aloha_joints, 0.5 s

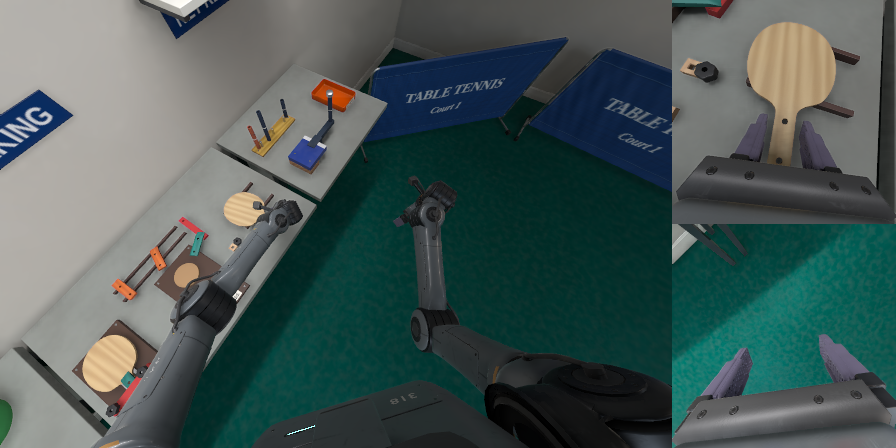R joints 8 -3 16 94 33 -94 109, 473 -355 95, 17 9 -98, 37 -93 -2, 94. L joints 44 6 -67 45 -16 -74 -59, 619 165 35, 38 51 -78, 80 -60 0, 46. Torso joints 577. Base. Camera 214 -14 864, 35 -9 -93, -24 -97 0
[0.764, 0.098, -1.168, 0.778, -0.277, -1.284, -1.024, 0.49, 0.137, -0.060, 0.287, 1.648, 0.579, -1.639, 1.909, 1.00, 0.577, 0.000, 0.000, 0.000]

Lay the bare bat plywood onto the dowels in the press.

[0.764, 0.098, -1.168, 0.778, -0.277, -1.284, -1.024, 0.00, 0.137, -0.061, 0.287, 1.648, 0.579, -1.639, 1.909, 1.00, 0.577, 0.000, 0.000, 0.000]
